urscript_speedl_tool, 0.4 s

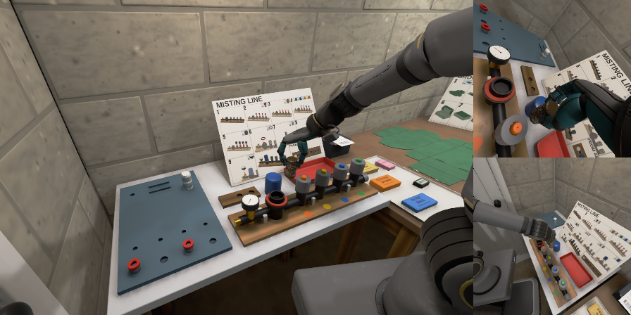R 149 325 531, 0 100 -1, -86 0 51, 23, tips 13 21 104, 21 56 105, 6 58 105. Camera 1283, -1 50 87, 100 3 0

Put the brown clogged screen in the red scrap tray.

speedl(in_tool([-0.207, -0.001, 0.071, 0.00, -0.01, 0.27]), a=5)
rq_move(229)
set_thumb([0.001, 0.003, 0.001])
set_index([0.000, 0.000, 0.000])
set_middle([0.000, 0.000, 0.000])
